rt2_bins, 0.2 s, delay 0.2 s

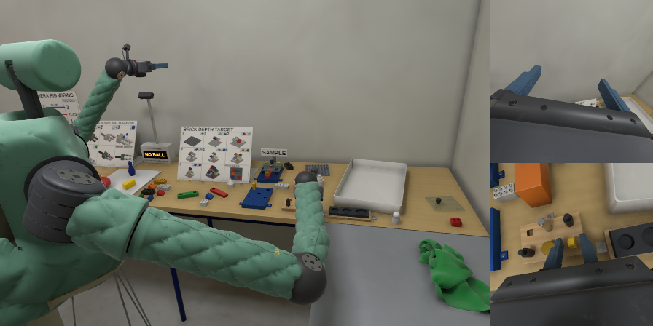R 931 3 52, 48 45 -75, 68 -73 0, 32. L 548 634 627, 93 37 -7, 37 -93 -2, 110. Base. Camera 133 -950 767, 43 82 -39, 87 -49 -9

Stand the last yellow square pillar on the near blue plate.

0 128 128 128 128 128 128 181 128 128 128 128 128 128 0 128 128 128
